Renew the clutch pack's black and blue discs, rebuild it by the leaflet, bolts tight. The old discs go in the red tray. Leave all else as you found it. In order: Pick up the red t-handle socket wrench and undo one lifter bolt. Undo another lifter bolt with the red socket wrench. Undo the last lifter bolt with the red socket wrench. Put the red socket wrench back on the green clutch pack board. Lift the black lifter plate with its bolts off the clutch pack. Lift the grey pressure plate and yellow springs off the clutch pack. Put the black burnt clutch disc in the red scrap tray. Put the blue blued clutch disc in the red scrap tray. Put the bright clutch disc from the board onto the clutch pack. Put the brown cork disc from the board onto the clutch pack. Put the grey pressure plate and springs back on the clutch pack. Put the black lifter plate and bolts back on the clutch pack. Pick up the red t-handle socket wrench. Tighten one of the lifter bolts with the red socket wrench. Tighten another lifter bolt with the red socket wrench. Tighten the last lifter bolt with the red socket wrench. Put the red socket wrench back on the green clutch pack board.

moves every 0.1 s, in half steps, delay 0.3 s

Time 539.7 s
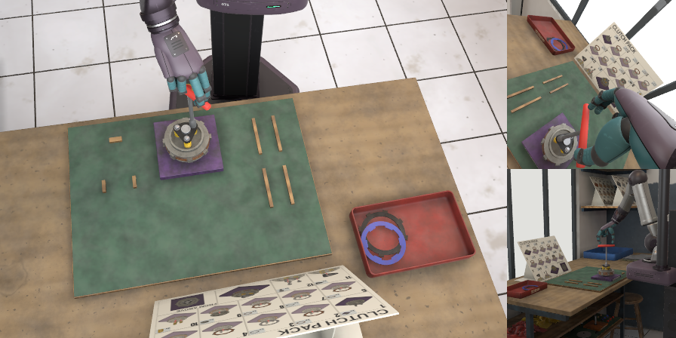C565 R477717399499600500563501422068t515505625i523588625m506588625r490541566l478539560e510624475

R495534506
R499534504501478498500
R500534506501508498500
R503526503500542500500
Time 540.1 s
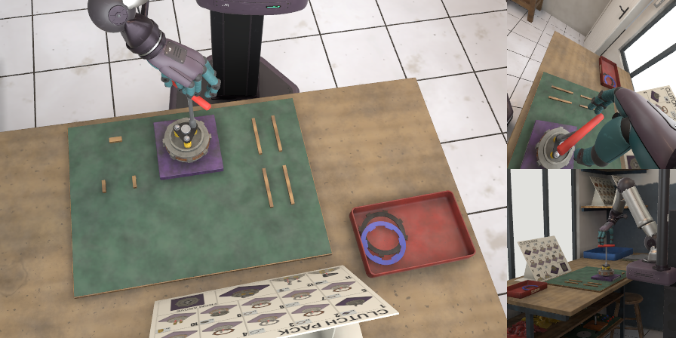C565 R476719399499600499600501491068t515505625i523588625m506588625r490541566l478539560e506633455

R503514503500578500500e517478535
R503504500500612500500e528464566
R503500500500632500500
R503498500500642500500e540452612
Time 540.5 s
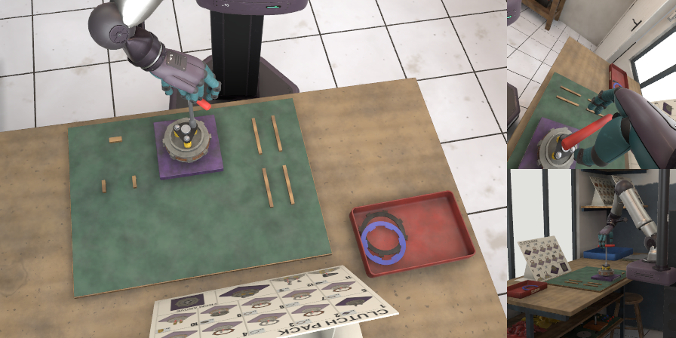C565 R476725400500600500600500494068t515505625i523588625m506588625r490541566l478539560e505635452

R503498500500646500500
R503498500500640500500
R500498500497628500500e525472613
R498500499499618502500
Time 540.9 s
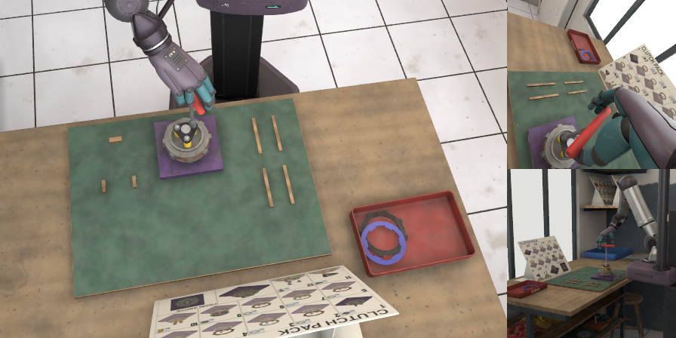C565 R477725399500600501575501433068t515505625i523588625m506588625r490541566l478539560e510628464

R498500499499612502500e587510542
R498498496499610502500e644542503
R500496494497610503500e688578475
R500492494497612503500e704612459
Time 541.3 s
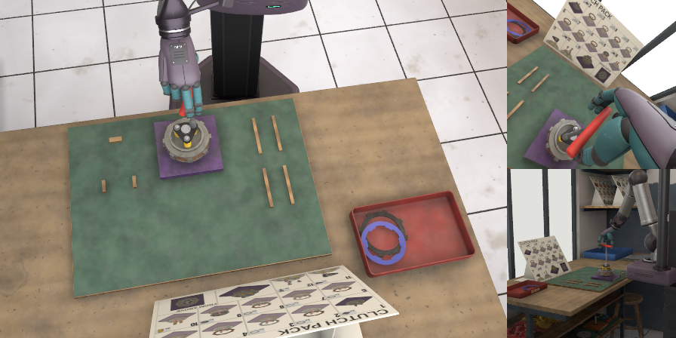C565 R477726399501600502509501400068t515505625i523588625m506588625r490541566l478539560e515623482

R500492494499612504500e693636450
R495494496499616504500e671658437
R494496498500620503500
R493498499500606503500
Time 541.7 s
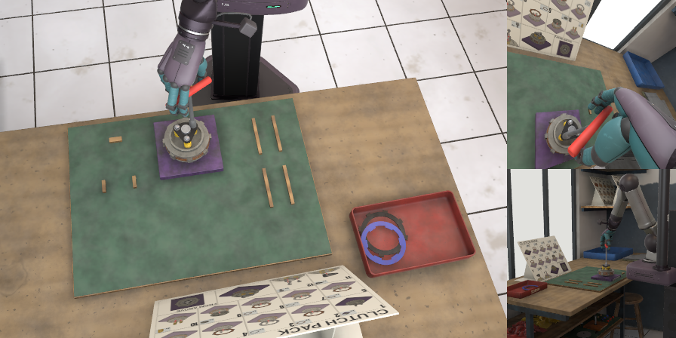C565 R477726398502600501449502414068t515505625i523588625m506588625r490541566l478539560e541632480

R494500500500572503500
hold
Rt500501500
hold
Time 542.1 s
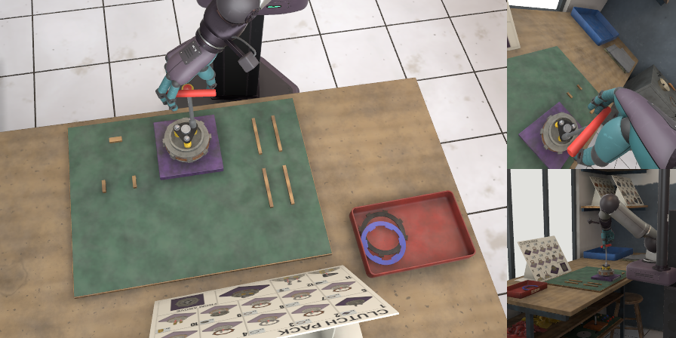C565 R477725397501600500408501461068t515505625i523588625m506588625r490541566l478539560e566658469

hold
R496500502500516500500t501501500
R496500502500534500500
R496498502500548500500
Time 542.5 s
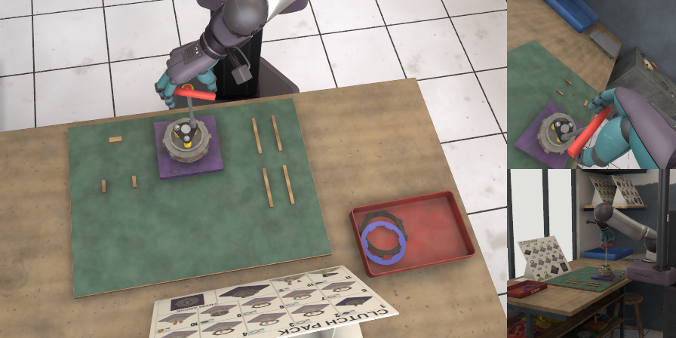C565 R477725398500600500403500476068t514505624i523588625m507588625r490541566l478539560e568665466

R496498502500552500500
R496498502500554500500t502501500
R495500503500554500500m499500501
R495500503500554500500
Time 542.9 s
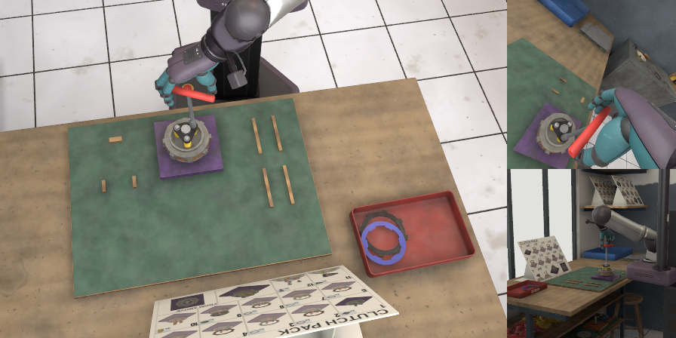C565 R477725398500600500400500490068t514505624i523588625m507588625r490541566l478539560e569670462

R495500503500554500500e483538452
R495500503500554500500m499499500
R496500502501554498500t503501500
R495498503501554498500m498499499
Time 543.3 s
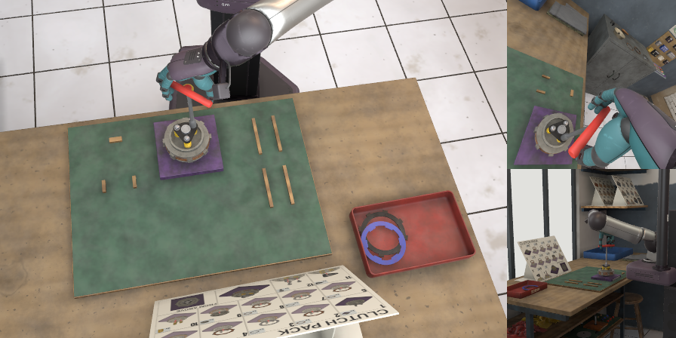C565 R476725398500600500403500524068t514505624i523588625m507589626r490541566l478539560e568678453

R495498503501552498500m498499499
R496498505500538500500t504502500
R497498503t505502500m498499500
hold
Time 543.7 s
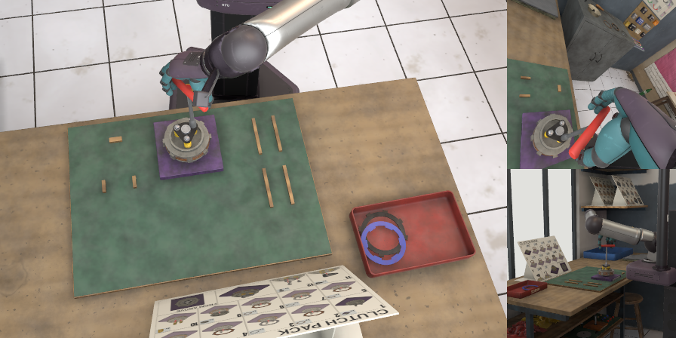C565 R476725398500600501412500548068t513505624i523588625m507589626r490541566l478539560e565682448

Rt506502501
hold
Rt507502501
R497494503498478499500t507503501e513496516
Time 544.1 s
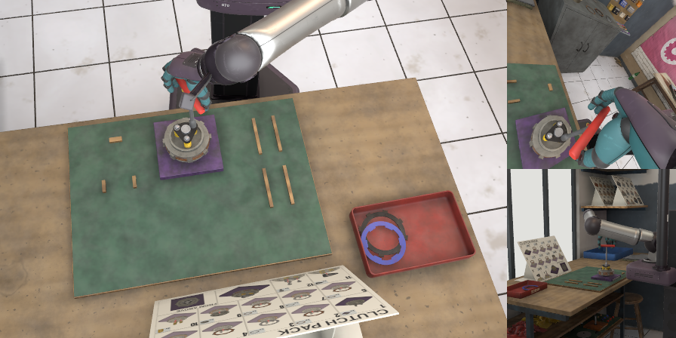C565 R476725398500600501421499561068t513505624i523588625m507589625r490541566l478539560e563683444

R499488502498432499500
R502480501498390499500t506503500m498499500
R504474501500364500500e534402618
R506474502500358500500t498499500m501500500e507372626
R503478503499362502500t495498500
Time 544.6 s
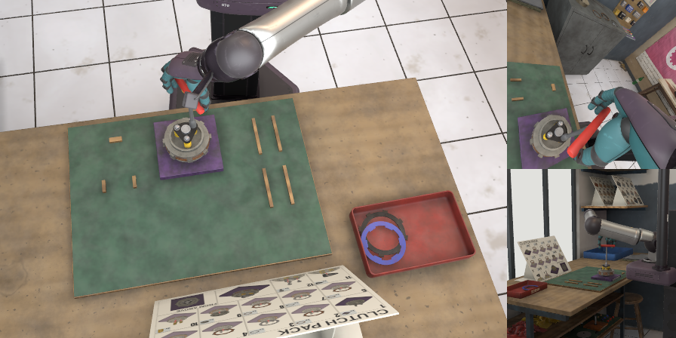C565 R476725397500600500414500550067t517505625i523588625m505588625r490541566l478539560e565682447

R502480504499370502500
R502482504497380503500m501501500e388326612
R502482504497388503500e357336602
R503484505499392502500e341360586
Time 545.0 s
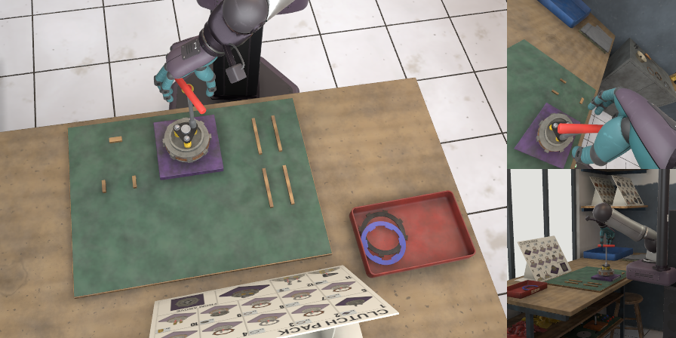C565 R477721397502600501403502476066t518506625i523588625m506588625r490541566l478539560e567662466

R500488506497392500500e330384569
R499494507498390499500e308404558
R498498506497396500500
R498498506497404500500
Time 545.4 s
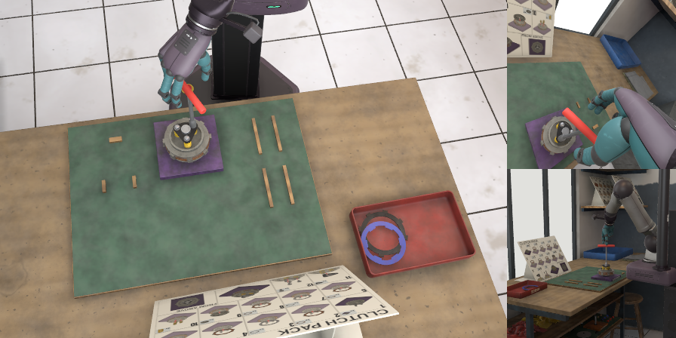C565 R477718398501600501438501422067t515506625i523588625m506588625r490541566l478539560e546635483

R496494505497414500500e398480500
R497492503497418500500
R499494504497410500500
R499496504498392499500e502522392
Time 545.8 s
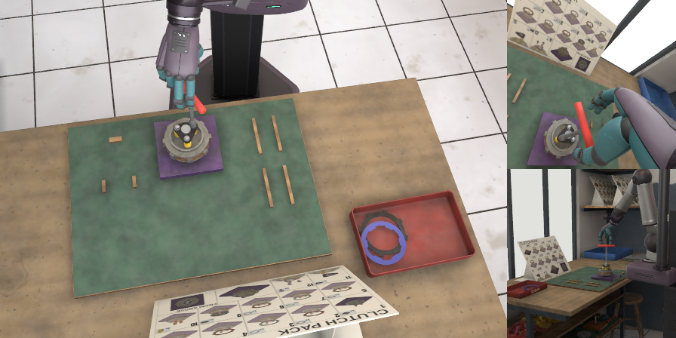C565 R478718399501600502492502400067t515506625i523588625m506588625r490541566l478539560e516622490

R496498505498374499500
R495500503500360497500
R493506505500354497500e471554358
R492516506501350496500e467560365
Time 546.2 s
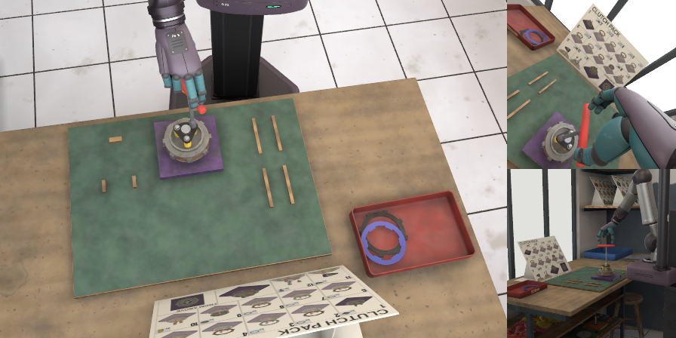C565 R477717399499600501541501409067t515506625i523588625m506588625r490541566l478539560e511622482

R493526505501370496500e472558390
R496532505503414497500e482544425
R498536506503462497500
R500534506501496498500
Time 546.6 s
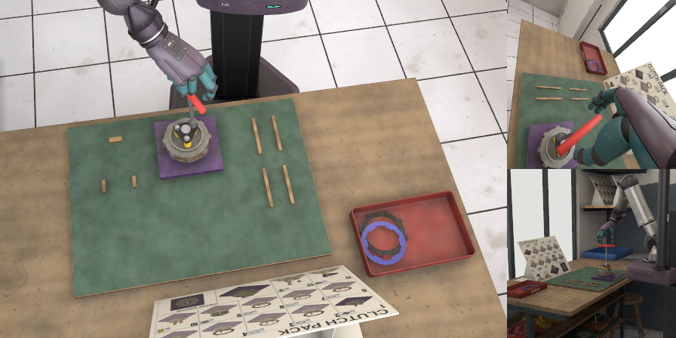C565 R477717399499600499594501466067t515506625i523588625m506588625r490541566l478539560e508630461

R499530504500512500500
hold
hold
hold
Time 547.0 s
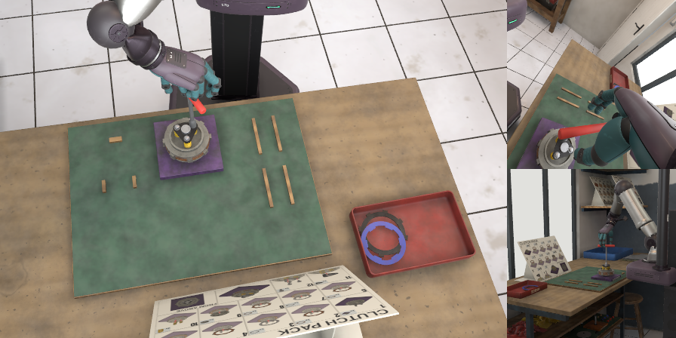C565 R476723400500600500600500501067t515506625i523588625m506588625r490541566l478539560e505635451

hold
R500500503500520500500
R502500501500538500500
R502498501500552500500
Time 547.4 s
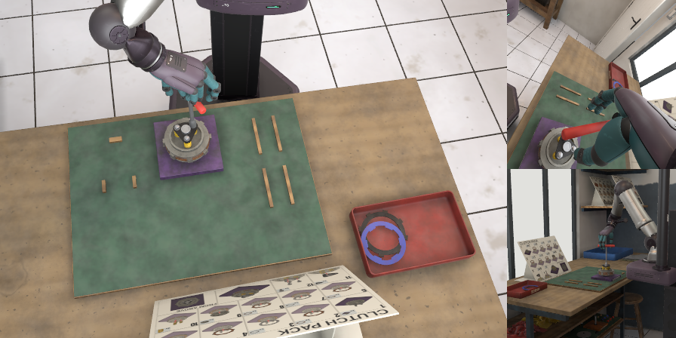C565 R476725400500600500600500496067t515506625i523588625m506588625r490541566l478539560e505635451

R502498501500558500500e516482531
R502498501500560500500
R502500501500560500500
R502498501500560500500
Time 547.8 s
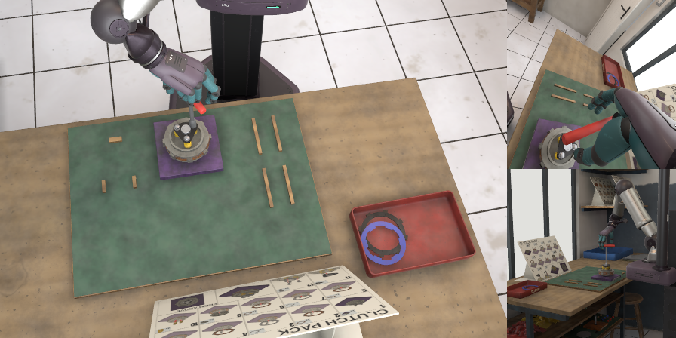C565 R476725400500600500598500480067t515506625i523588625m506588625r490541566l478539560e506633454

R502498501500560500500
R502498501500560500500e520480548
R502498501500560500500
R500498500500562500500m498499500
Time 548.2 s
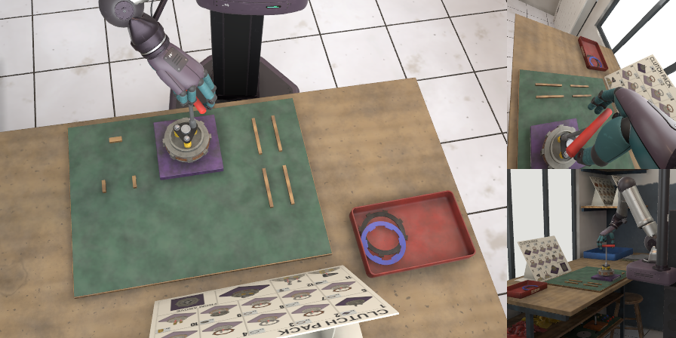C565 R477725400500600501586500449067t515506625i523588625m506588625r490541566l478539560e509630460

R500498500499560502500t507501500
R500498500499550502500t508501500
R499498502499538502500t509501500m497498500
R499498502500530500500t510501501
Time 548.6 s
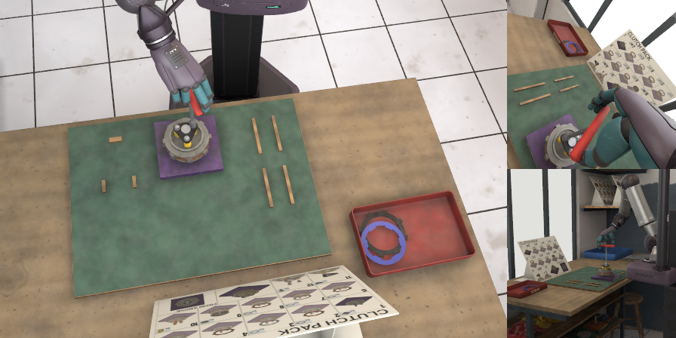C565 R477725399500600501564500424069t509505624i523588625m508589625r490541566l478539560e512627467

R499498502500526500500t511501501m496498500e509494521
R499498502500526500500t512501501
R499498502500526500500t513502501m495498500
R499498502500524500500t513502500
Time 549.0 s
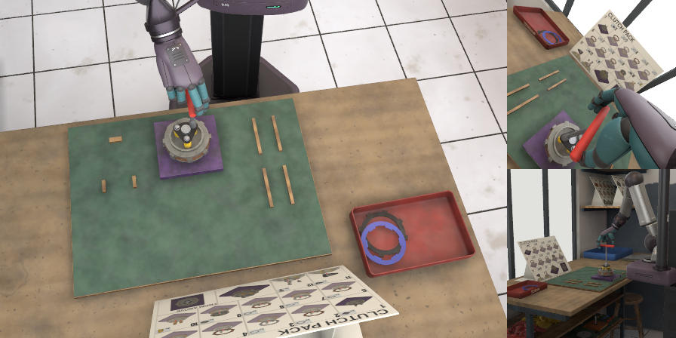C565 R477725399500600500544500410069t510505624i523588625m508589625r490541566l478539560e513625475

R499498502500524500500t513502500
R499498502500524500500t514502500
R499498502499526502500m496497500
R499498502500526500500
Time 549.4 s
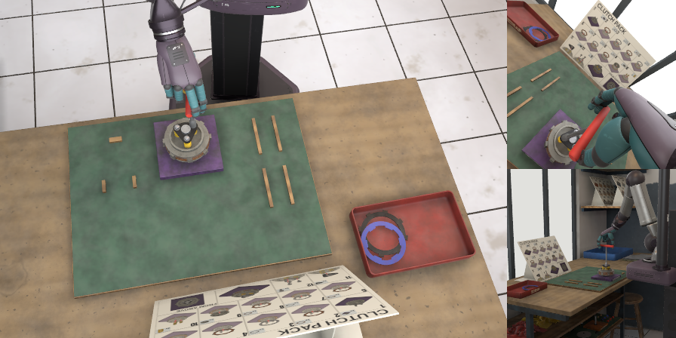C565 R477725399501600500535500406069t512505624i523588625m507589625r490541566l478539560e514624476

R500498503500526500500t513502500
R499498502500526500500
R500498500500526500500t514502501
R499498502500526500500
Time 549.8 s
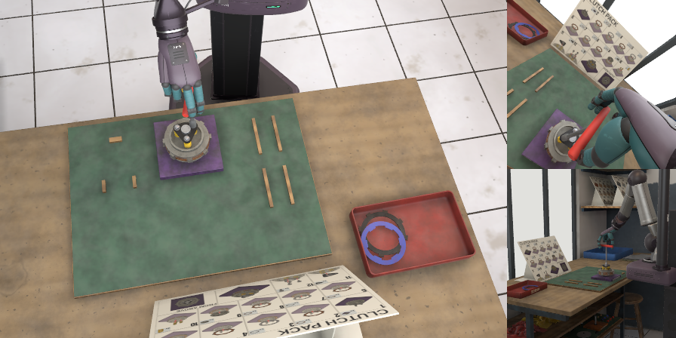C565 R477725399501600500523500403068t514505624i523588625m506589625r490541566l478539560e514623480

R500498500500526500500
R500500503500494500500t514503500
Rt514504500
hold
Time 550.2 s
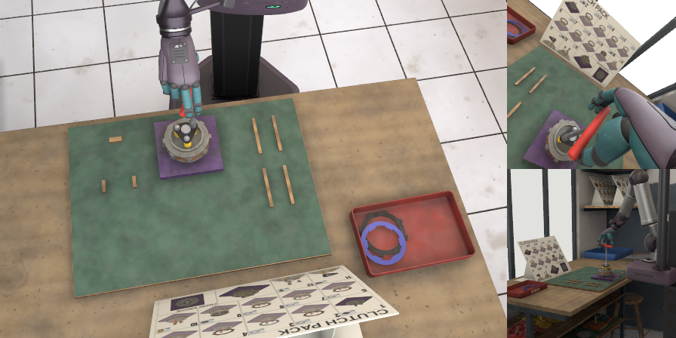C565 R477725399501600500513500401069t514504625i523588625m506589625r490541566l478539560e514623482

hold
hold
R502496501500484500500t509503499m499497499
R502490501499464502500t508502499
